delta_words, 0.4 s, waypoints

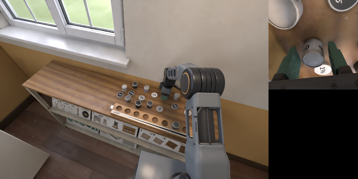R 207 688 526, 1 100 0, -34 0 -94, 54. Base. Camera 718, 0 77 64, 100 0 0

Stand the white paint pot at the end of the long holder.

R right 0 tipaway 0 close 30
